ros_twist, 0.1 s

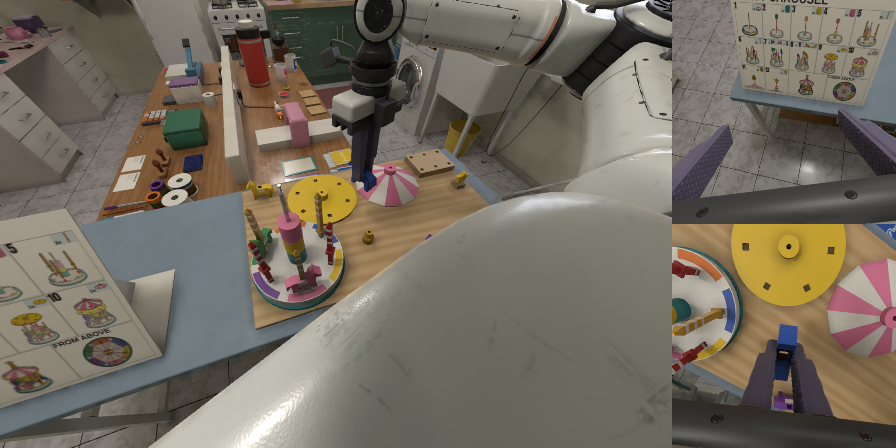R 407 -329 186, -1 0 -100, 8 -100 0, 17. L 234 419 351, 64 0 -76, 0 -100 0, 128. Base. Head -37 52. Camera 130 -46 498, 49 -38 -78, -61 -80 0

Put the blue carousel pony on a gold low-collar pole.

right_twist: {linear: {x: -0.006, y: 0.258, z: 0.125}, angular: {x: 0.00, y: -0.01, z: 0.23}}
right_gripper: {position: 0.000}
left_twist: {linear: {x: 0.000, y: 0.000, z: 0.000}, angular: {x: 0.00, y: 0.00, z: 0.00}}
left_gripper: {position: 0.128}
cmd_vel: {linear: {x: 0.000, y: 0.000}, angular: {z: 0.00}}
head: {pan: 0.00, tilt: 0.00}
